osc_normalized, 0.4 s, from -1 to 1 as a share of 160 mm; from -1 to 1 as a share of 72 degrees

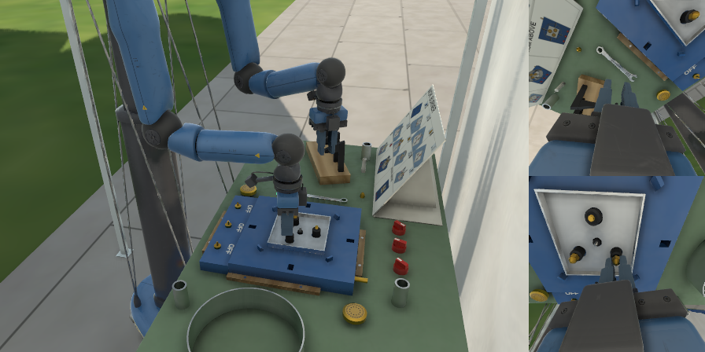R 424 -185 82, 0 0 -100, 39 -92 0, 12. L 440 80 181, 1 0 -100, -79 -61 0, 21. Base. Camera 735 -1004 768, -35 78 -52, 91 40 -1

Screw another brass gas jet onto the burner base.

[0.003, 0.039, -0.001, 0.000, 0.000, -0.719, 1.00, 0.000, 0.000, 0.000, 0.000, 0.000, 0.000, 0.55, 0.000, 0.000, 0.000]
